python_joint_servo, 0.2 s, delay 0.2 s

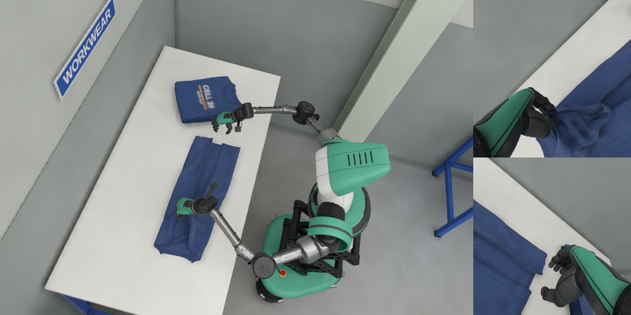R joints 86 52 -61 91 60 -77 35, 639 -264 963, 0 0 -100, 100 -1 0, 41, tips 15 19 124, 21 75 125, 4 74 125, -12 75 122, -28 77 109. L joints 84 39 -52 79 57 -80 22, 672 220 975, -2 0 -100, -99 14 2, 0, tips 17 -46 121, 20 -60 126, 5 -53 124, -13 -51 122, -28 -53 109. Torso joints 191. Base. Camera 477 905 2623, 3 -53 -85, -96 -24 12
right.servo_j([1.502, 0.913, -1.064, 1.592, 1.048, -1.338, 0.608])
right.gripper.move(0.041)
right.move_thumb(0.015, 0.019, 0.124)
right.move_index(0.021, 0.075, 0.125)
right.move_middle(0.004, 0.074, 0.125)
right.move_ring(-0.012, 0.075, 0.122)
right.move_little(-0.028, 0.077, 0.109)
left.servo_j([1.474, 0.678, -0.914, 1.379, 0.995, -1.401, 0.385])
left.gripper.move(0.000)
left.move_thumb(0.017, -0.046, 0.121)
left.move_index(0.020, -0.060, 0.126)
left.move_middle(0.005, -0.053, 0.124)
left.move_ring(-0.013, -0.051, 0.122)
left.move_little(-0.028, -0.053, 0.109)
torso.move(0.191)
base.move(0.000, 0.000, 0.000)

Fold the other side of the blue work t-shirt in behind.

right.servo_j([1.500, 0.913, -1.066, 1.591, 1.047, -1.336, 0.609])
right.move_middle(0.004, 0.075, 0.125)
right.move_ring(-0.013, 0.075, 0.122)
left.servo_j([1.501, 0.764, -0.890, 1.516, 1.118, -1.517, 0.344])
left.move_thumb(0.019, -0.067, 0.110)
left.move_index(0.019, -0.040, 0.118)
left.move_middle(0.005, -0.048, 0.122)
torso.move(0.192)
